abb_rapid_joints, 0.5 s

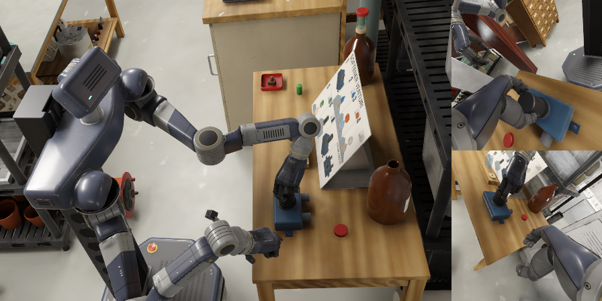R joints 58 67 -61 99 75 -84 -10, 505 -225 182, 0 0 -100, 75 66 0, 49, tips 15 14 124, 24 79 125, 6 79 125, -10 40 66, -22 39 60. L joints -29 84 84 42 -52 -114 -126, 556 45 120, 0 0 -100, 49 87 0, 41, tips 15 -18 125, 24 -74 126, 6 -74 126, -10 -43 56, -22 -42 51. Torso joints 499. Base. Camera 666 -978 1462, -18 65 -74, 98 13 -13
T_ROB_R: MoveAbsJ [57.7,67.2,-61.0,99.0,75.4,-83.6,-10.3], vmax, fine, tool0;
T_ROB_R: g_MoveTo 49.5;
T_ROB_R: Set_thumb [15.5,14.4,124.0];
T_ROB_R: Set_index [23.7,79.0,125.4];
T_ROB_R: Set_middle [6.0,78.7,124.9];
T_ROB_R: Set_ring [-10.2,40.1,66.1];
T_ROB_R: Set_little [-21.7,38.6,59.6];
T_ROB_L: MoveAbsJ [-28.6,84.2,83.6,42.0,-52.4,-113.7,-126.5], vmax, fine, tool0;
T_ROB_L: g_MoveTo 41.0;
T_ROB_L: Set_thumb [15.1,-18.1,124.5];
T_ROB_L: Set_index [24.0,-74.4,125.7];
T_ROB_L: Set_middle [6.1,-73.8,125.7];
T_ROB_L: Set_ring [-10.1,-42.9,55.9];
T_ROB_L: Set_little [-21.8,-41.8,51.1];
Set_torso [499.3];
Set_base [0.0,0.0,0.0];

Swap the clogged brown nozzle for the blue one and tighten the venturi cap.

T_ROB_R: MoveAbsJ [57.7,67.2,-61.1,98.9,75.3,-83.6,-10.3], vmax, fine, tool0;
T_ROB_R: g_MoveTo 49.2;
T_ROB_R: Set_thumb [15.5,14.1,124.0];
T_ROB_R: Set_index [24.3,78.9,125.3];
T_ROB_R: Set_middle [6.0,78.0,124.8];
T_ROB_R: Set_ring [-10.3,40.4,66.0];
T_ROB_R: Set_little [-21.4,38.6,59.5];
T_ROB_L: MoveAbsJ [-25.8,84.3,82.2,34.7,-53.4,-115.6,-130.8], vmax, fine, tool0;
T_ROB_L: g_MoveTo 49.8;
T_ROB_L: Set_thumb [15.4,-12.7,124.6];
T_ROB_L: Set_index [24.1,-79.2,125.7];
T_ROB_L: Set_middle [6.5,-78.6,125.9];
T_ROB_L: Set_ring [-10.5,-42.4,56.3];
T_ROB_L: Set_little [-21.1,-41.0,52.0];
